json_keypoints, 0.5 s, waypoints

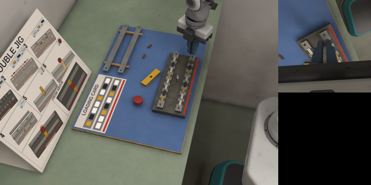R 428 -190 85, 1 0 -100, -94 33 -1, 7. Camera 269 738 991, 23 -59 -77, -94 -33 -3
{"arm": {"points": [426.9, -189.4, 205.3, 440.6, -194.0, 85.4, 415.4, -185.0, 85.2]}}

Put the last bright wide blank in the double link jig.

{"arm": {"points": [423.1, -174.3, 183.8, 433.7, -174.0, 63.9, 413.7, -175.1, 63.8]}}
